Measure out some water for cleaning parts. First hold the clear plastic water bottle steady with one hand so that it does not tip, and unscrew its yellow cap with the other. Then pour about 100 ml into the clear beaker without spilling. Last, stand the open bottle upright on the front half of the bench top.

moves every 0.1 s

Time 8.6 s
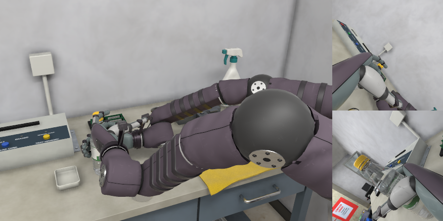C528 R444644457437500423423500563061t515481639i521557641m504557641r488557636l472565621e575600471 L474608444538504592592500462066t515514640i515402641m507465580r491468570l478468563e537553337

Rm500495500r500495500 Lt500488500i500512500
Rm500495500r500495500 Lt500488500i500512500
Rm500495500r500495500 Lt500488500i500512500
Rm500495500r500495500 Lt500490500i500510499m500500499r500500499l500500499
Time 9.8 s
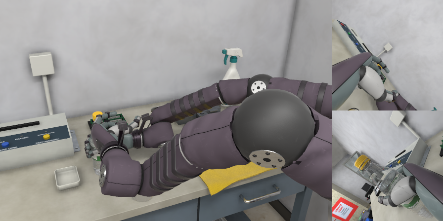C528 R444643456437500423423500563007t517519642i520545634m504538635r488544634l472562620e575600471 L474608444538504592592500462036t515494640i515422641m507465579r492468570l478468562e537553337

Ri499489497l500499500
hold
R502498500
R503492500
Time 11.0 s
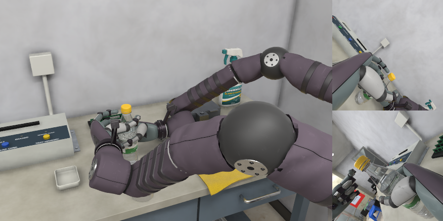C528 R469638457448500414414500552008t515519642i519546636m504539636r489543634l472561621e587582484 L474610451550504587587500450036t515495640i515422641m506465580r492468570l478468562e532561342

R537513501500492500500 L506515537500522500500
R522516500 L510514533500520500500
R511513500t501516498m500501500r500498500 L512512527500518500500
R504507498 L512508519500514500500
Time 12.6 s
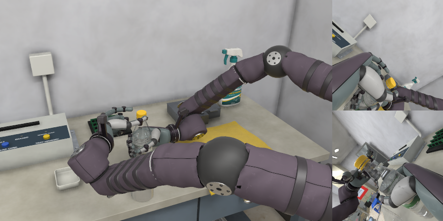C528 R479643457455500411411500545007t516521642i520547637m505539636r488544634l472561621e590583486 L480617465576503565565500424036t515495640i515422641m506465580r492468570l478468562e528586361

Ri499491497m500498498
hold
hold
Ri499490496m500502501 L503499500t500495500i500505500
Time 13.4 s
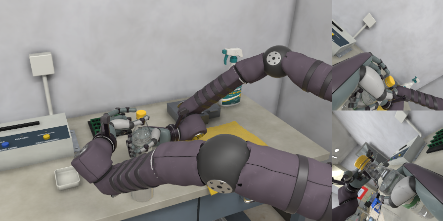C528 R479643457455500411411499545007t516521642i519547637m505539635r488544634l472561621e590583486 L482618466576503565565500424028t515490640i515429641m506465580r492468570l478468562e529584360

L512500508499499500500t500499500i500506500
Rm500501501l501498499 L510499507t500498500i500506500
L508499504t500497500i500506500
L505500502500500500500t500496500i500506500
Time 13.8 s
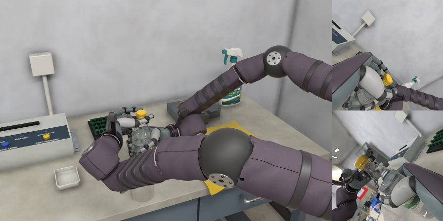C528 R479643457455500411411499545007t516521642i519547637m505539636r488544634l473561620e590583486 L486618468575504566566499425022t515488640i515437641m506465580r492468570l478468562e529581361

Rm500499499r500499500l500501500 L503499501t500495500i500506500
Ri500492498r500501501l500498500 L503498501t500495500i500506500
Lt500495500i500501499
Ri500490496m500500501r500498499l500499500 L503499500t500495500
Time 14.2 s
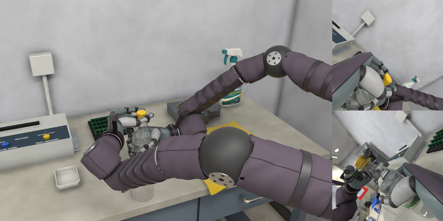C528 R479643457455500411411499545007t516521642i520548638m505538635r488545635l472561620e590583486 L486618469575504566566500424014t515482640i515441641m507465579r492468570l478468562e529581361

L503499500t500495500
Lt500495500
L503499501t499495500
Lt499495500
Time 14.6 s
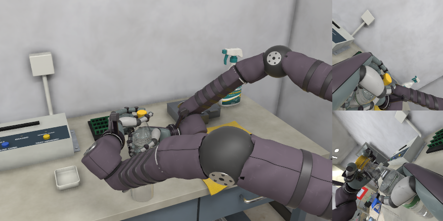C528 R479643457455500411411499545006t516521642i520547637m505538636r488544634l472561621e590583487 L487618469575504566566500424008t515476640i515440640m507465579r492468570l478468562e529581361

L503499501t500495500
Ri499492497m500499498 L504499501t500495500
Lt500495500
L504499501t500493498i500507498
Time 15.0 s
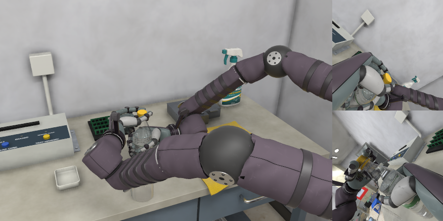C528 R479643458455500411411499545006t516521642i520547637m505538634r488544634l472561621e590583487 L487618470575504566566500425003t515471640i515440640m507465579r492468570l478468562e530581361

Ri500491497m500501501 L504499501t502478492i502523490m500500498r500499497l500499498
L504499502t504464484i505536481m500500496r500500496l500500497
Ri499492497m500499500r500499500l501499500 Lt505461481i506537478m500500496l500500497
L503498501t505461481i506534480m500499497r500500496l500500497
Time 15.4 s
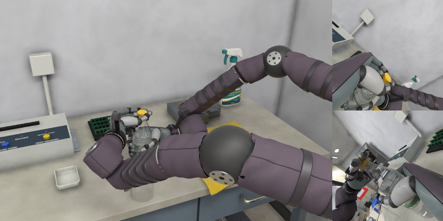C528 R479643457455500411411499545007t516521642i521547637m505538635r488544635l472561621e590583487 L488618470576504565565500424000t515467638i516448638m507463573r492468566l478468560e530581361

Lt504461481i505531481m500499497l500499497
Ri500491497m500502501l500498499 Lt504463482m500499497r500499497l500499497
Lr500499497l500499497
hold
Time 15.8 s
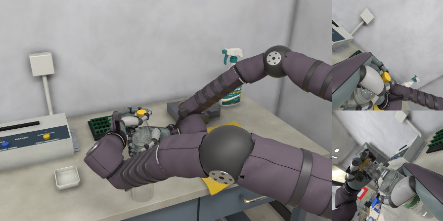C528 R479643458455500411411500545007t516521642i521547637m505539635r488545635l472560620e590583487 L488619470576504565565500424000t516464638i516449637m507460569r492467562l478467556e530580361

Ri499493498m500498499r500501500 Lm500502499r499499497l499499497
Ri499492497r500499499l501501500
Lr500499498l499499498
Rt499514499i499490496m500502502r501496498l500499500 Lm500502499r500498498l500498499
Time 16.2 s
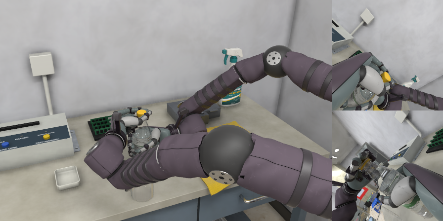C528 R479643458455500411411500545006t516521642i521548637m505538635r488545634l473561620e590583486 L488618470576503565565499424000t516464638i516449637m507460568r491466559l477466553e530580361

hold
Rt498514499i499489496m500500499r500499500 L501496499
Rm500497497l500500501
hold
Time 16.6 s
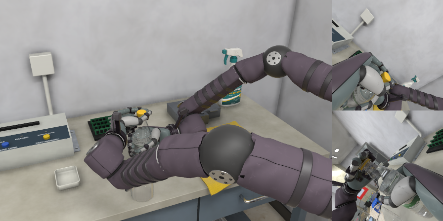C528 R479643458455500411411500545007t515520642i521547637m505538635r488545635l472561621e590583486 L488618470576503565565499424000t516464637i516449637m507460568r491464558l477464552e530580361

Rm500501501r500498499l500499500
Rm500502502l500497499 L501497500
hold
Rm500499499r500499500l500499500 L501497500500499501500
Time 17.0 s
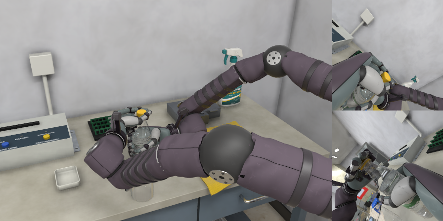C528 R479643458455500411411500545008t515520642i521547637m504539636r488544634l472561620e590583486 L488618470576503565565499424000t516464638i516449637m507460568r491464558l477464552e530580361

L501497499500497501500
L501497499500493500500
Rt499515498m500500501l501498499 L501497499500488500500
L502497499500484500500
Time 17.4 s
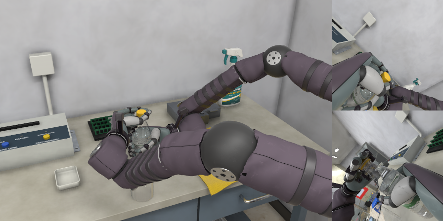C528 R479643458455500411411500545007t516520642i521547637m504538635r488545635l472561621e590583486 L488618471571503570570499429000t515464637i516450637m507460568r491464558l477464552e530577359

L502497500500481501500
L502497500500479501500
L502497500499478501500i504528483m500502500
L503497500499477500500
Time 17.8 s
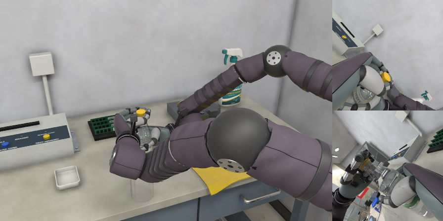C528 R479643458456501410410500544006t516521642i521547637m504539636r488545635l473561620e590583486 L487618472553503585585500447000t515464638i517452637m507459567r491464558l477464552e532567353

Rm500499499l501500500 L503497500499478500500
L503497500500478500500
L503497501500477500500
L503497501500477500500
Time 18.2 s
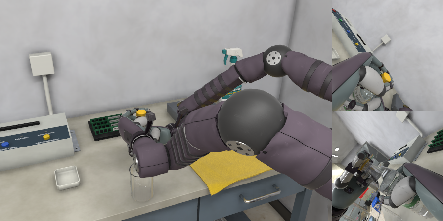C528 R479643458456501410410500544006t515521642i521547637m504538635r488545635l473561620e590583486 L486618472531503595595500469000t515465638i517454637m507458568r491464558l477464552e535559354

L502497501500476500500t505462481i504524484m500503500
L502497501500476500500
L502497501500475500500
Rt499513499i499491496l499499500 L501496501499475500500
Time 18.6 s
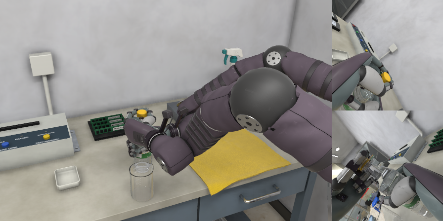C528 R479643457457501410410499543006t515521642i521547637m504538635r488545635l473561620e590583486 L485618473506503600600499494000t515465638i516453637m507458568r491464558l477464552e541554361

L501496501499475501500
Rt499515499i499490496m500499499 L501496501499475501500
L501496501500475501500
L501496501500476500500t504464482m500503500
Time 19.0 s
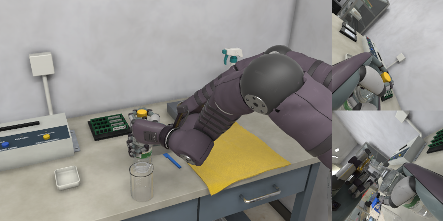C528 R479643457455501411411499545007t515520642i521546636m504537634r488545635l472561620e590583486 L484618473478503597597500522000t516464638i516453637m507459566r491464558l477464552e546552369

L501496501500477500500
L501496501500477500500
L501496501500477500500
L501496501500479500500i504524485m500503500
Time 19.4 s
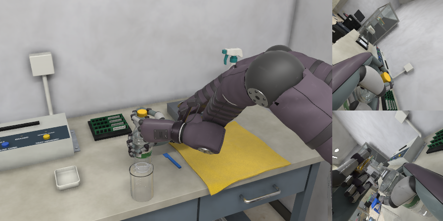C528 R479643458455500411411499545007t515520642i521546636m504537634r488545635l472561620e590583487 L482618473450503586586499550000t516465638i516454637m507460565r491464558l477464552e551554380

L501496500499482500500
Rr500499500l501499500 L501496500499488500500
L501496499500493500500
L500496499
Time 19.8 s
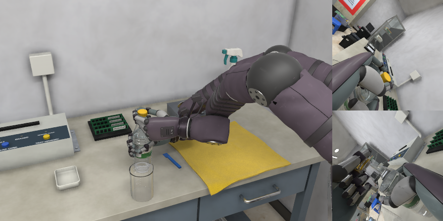C528 R479643458455500411411499545007t515520642i521546636m504537634r488545635l473561620e590583487 L482618472439504579579500561000t516465638i517454637m506460565r491464558l477464552e552556383

hold
hold
hold
L501496499t501480493i501512494m500501500
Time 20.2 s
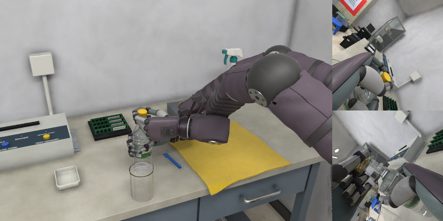C528 R479643458455500411411499545007t515520642i521546636m504537634r488545635l473561620e590583487 L482618472438503579579500562000t516465638i517454637m506460565r491464558l477464552e552556383

L502495498t500499500i500501500m500500501
Rt500515499m500501501 L503495497t500502500i500498500
L503494496t501503500i501497500
L503491496500500500500t501512500i500489501m500501503r500501503l500501502
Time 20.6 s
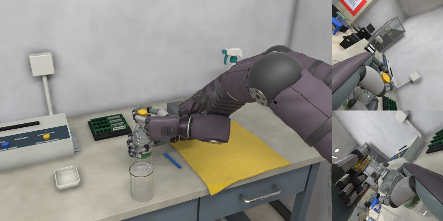C528 R479643458455500411411499545007t515519642i521546636m504538635r488545635l473561620e590583487 L482617472438503579579500562000t515468638i517450638m506459566r491464558l477464552e552556383

L502488495498501500500t501523501i500476502m500505507r500502506l500502505
Rm500499499r500499499l501498500 L503484493491503500500t499519501i498477502m500504511r500502506l500502505
L503480490481507500500t499509500i499489501m500501507r500501507l500501506
L503479489468512501500t499501500m500501506r500502506l500502505
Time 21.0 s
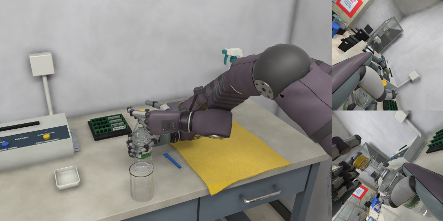C528 R479643458455500411411499545007t515520642i521546636m504538635r488545635l473562621e590583486 L483612471441510580581505559029t515489639i515426640m506464576r491466565l477466558e554550379

Ri498491497r501497499 L502482489458516502500r500502505l500502504
L501485492453520505500m500501503
Ri498490496r500499500l501498499 L501486494452523507500r500500501l500500501
L500487498454527511500i499500500m500500501
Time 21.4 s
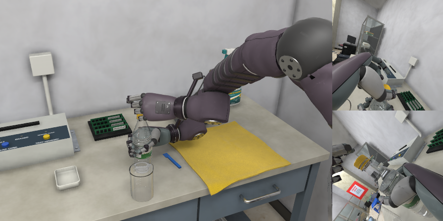C528 R479643458455500411411499545007t515520642i520547637m504538635r488544634l473561620e590583486 L484609468456549576589533530027t515488639i516428640m506465580r491468570l477468562e559537368

L499488500457530515500
Rm500501501r500498499l499499500 L498490501460533518500
L499492502463536520500
Rm501500500r500499500 L499493501467537523500
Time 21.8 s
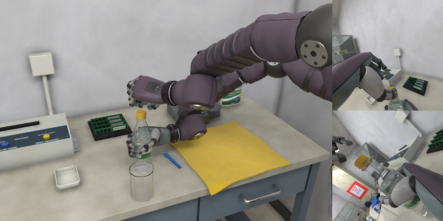C528 R479643458455500411411499545007t515520642i519547636m504539635r488544634l472561620e590583486 L484607468469575558582552475027t515489639i515428640m506465580r491468570l477468562e563531363

Rt501515498i500489496m500498499 L501496501470539524500
L501498500474539525500
L501500500478539525500
L501500499483537525500
